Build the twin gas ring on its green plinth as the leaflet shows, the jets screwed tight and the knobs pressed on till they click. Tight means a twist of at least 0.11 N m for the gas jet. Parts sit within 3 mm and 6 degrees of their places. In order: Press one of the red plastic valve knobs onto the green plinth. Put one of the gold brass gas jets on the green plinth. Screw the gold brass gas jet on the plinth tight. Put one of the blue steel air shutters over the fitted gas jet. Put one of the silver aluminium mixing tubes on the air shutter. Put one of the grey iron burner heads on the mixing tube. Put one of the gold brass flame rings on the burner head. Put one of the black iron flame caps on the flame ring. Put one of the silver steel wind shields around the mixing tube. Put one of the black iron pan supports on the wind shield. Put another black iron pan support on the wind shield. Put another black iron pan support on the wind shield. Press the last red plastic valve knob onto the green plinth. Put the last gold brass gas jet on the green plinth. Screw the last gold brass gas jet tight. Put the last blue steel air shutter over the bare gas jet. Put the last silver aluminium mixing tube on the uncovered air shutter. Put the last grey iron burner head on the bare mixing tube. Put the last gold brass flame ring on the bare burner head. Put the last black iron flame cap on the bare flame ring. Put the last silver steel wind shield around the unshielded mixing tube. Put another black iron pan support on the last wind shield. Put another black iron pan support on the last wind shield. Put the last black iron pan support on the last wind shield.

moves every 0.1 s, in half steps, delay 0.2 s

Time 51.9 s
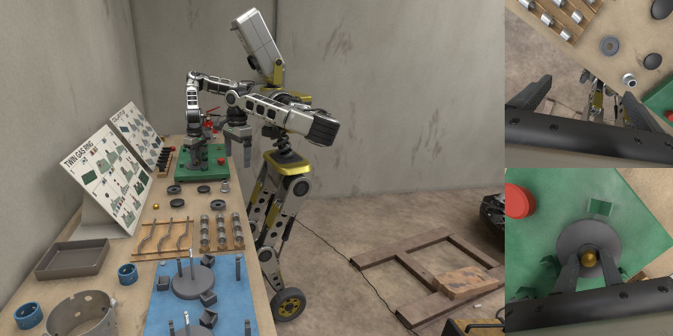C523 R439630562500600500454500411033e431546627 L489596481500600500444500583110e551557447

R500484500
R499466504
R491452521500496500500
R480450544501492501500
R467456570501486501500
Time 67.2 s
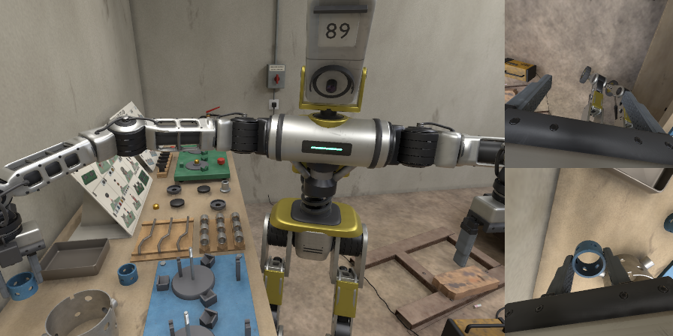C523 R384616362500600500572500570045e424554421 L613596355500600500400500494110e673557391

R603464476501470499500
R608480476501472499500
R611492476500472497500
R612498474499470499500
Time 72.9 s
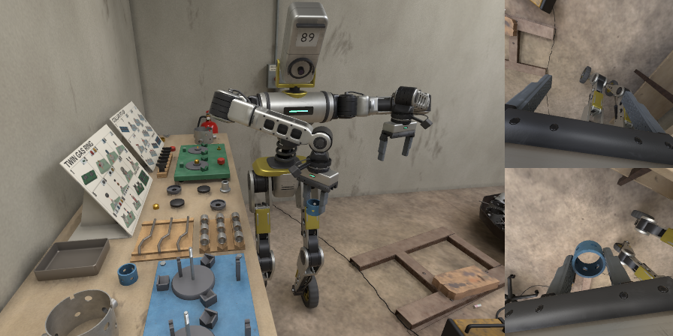C523 R548616440501600500432500574045e482544460 L629596495500600500408500460110e674557546

B427500500
B428500500
B430500500
B432500500
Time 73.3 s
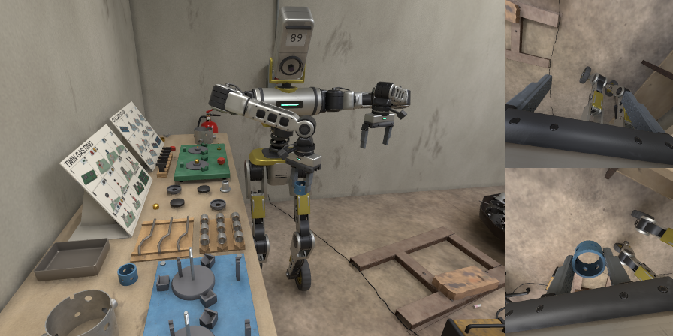C523 R543616471501600500432500574045e478544492 L625596527500600500408500460110e670557577

B435500500
B439500500
B443500500
B447500500
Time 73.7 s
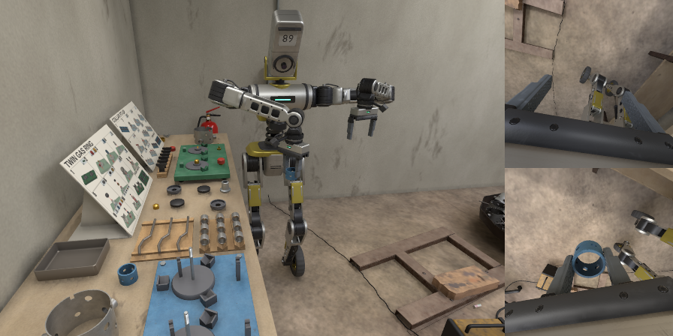C523 R539616500501600500432500574045e474544521 L621596555500600500408500460110e666557607

B451500500
B457500500
B463500500
B469500500
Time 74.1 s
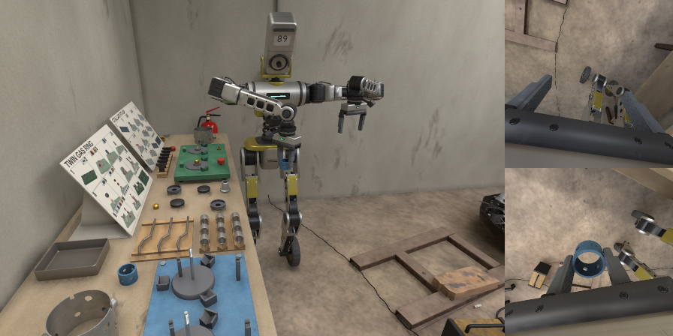C523 R536616522501600500432500574045e470544544 L618596578500600500408500460110e663557630

B474500500
B480500500
B487500500
hold
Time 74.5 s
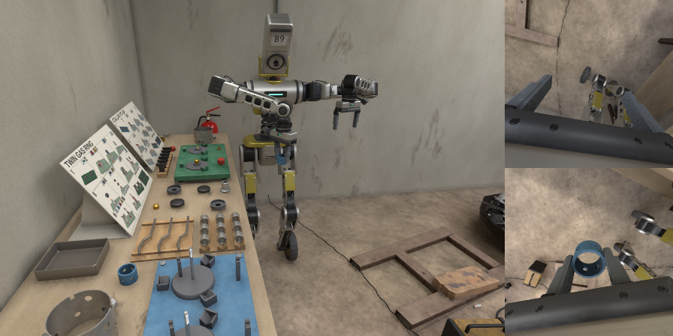C523 R534616535501600500432500574045e469544558 L616596590500600500408500460110e661557644

B499500497
B501500489
B503500477
B504500466
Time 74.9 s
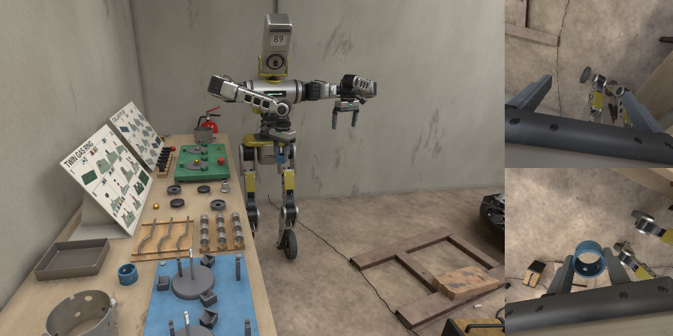C523 R533616537501600500433500574045e468544562 L616596592500600500408500461110e660557647

R499500499 L497500497 B505499457
R497500500 B505499448
B506500440
B507500433
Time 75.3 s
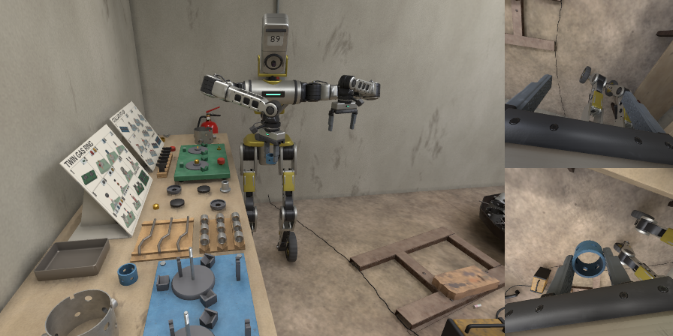C523 R521616535501600500441500581045e460544566 L608596581500600500404500471110e659557633

B508499428
B509499423
R497498500 B509499421
L500500500 B509500420
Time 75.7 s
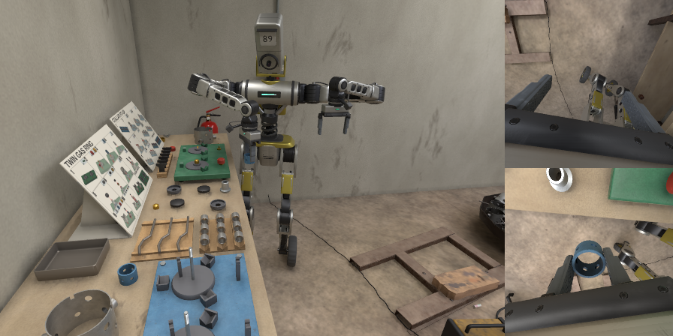C523 R497616537501600500459500591045e444544578 L592596563500600500400500491110e653557605

B509500421
B509500422
R500500500501500501500 B508499426
B508499431
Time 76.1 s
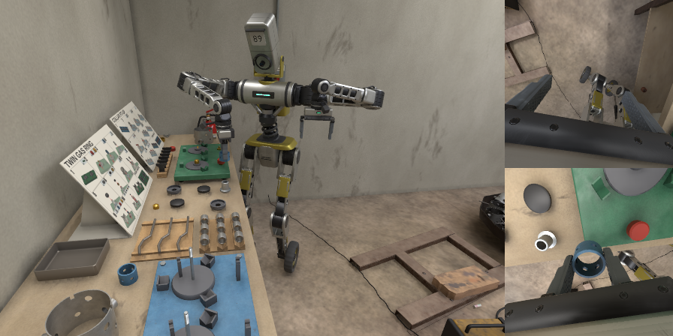C523 R470616544501600500482500598045e428544597 L568596547500600500401500515110e637557573

B507499438
B506500445
R503500500 B505500454
B504500463
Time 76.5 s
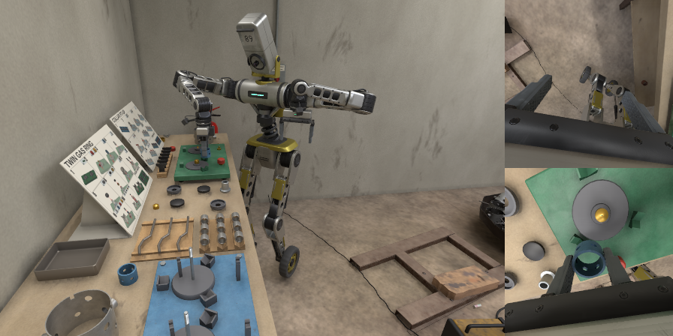C523 R449616554501600501502499600045e419544616 L546596538500600500406500534110e618557548

B503500474
L503500500 B502500484
R501498499
hold
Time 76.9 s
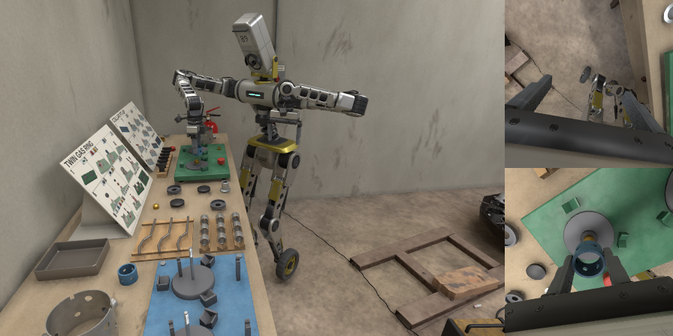C523 R440616561501600500512499599045e416544626 L535596535500600500410500544110e606557537

hold
hold
hold
R499512501
R496524502
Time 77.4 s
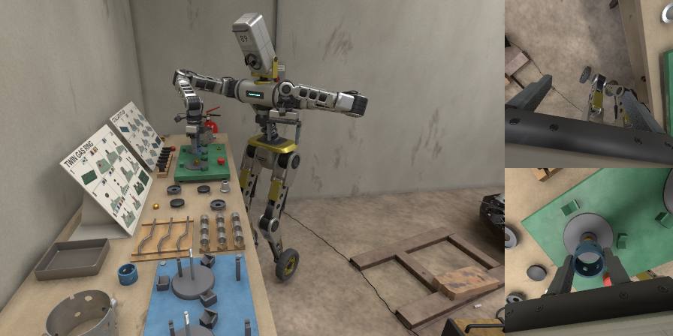C523 R439616561500600501512499599045e415544627 L534596535500600500410500544110e605557536

R496536502
R497540500
R499536501
R499524501
